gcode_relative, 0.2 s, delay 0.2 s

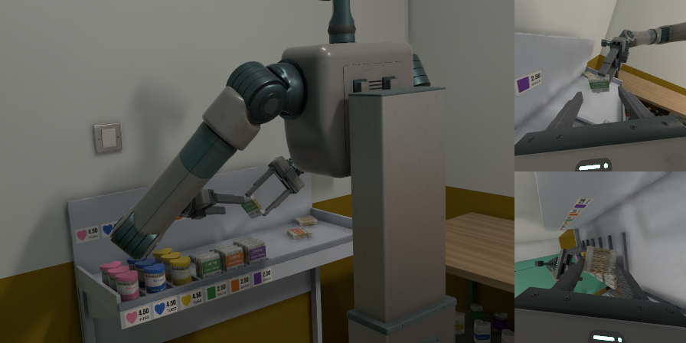R 579 -98 161, 8 84 -54, -29 -50 -82, 74. L 574 8 173, 13 -96 -24, -86 -23 45, 86. Base. Camera -991 999 630, 80 -56 -19, -58 -81 -5

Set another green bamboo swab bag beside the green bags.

T1 G91 G1 X-1.0 Y-0.1 Z-1.1 A-0.5 B-3.9 C1.5 S71.6
T2 G91 G1 X1.8 Y-5.7 Z7.1 A5.9 B-1.1 C-1.6 S85.7
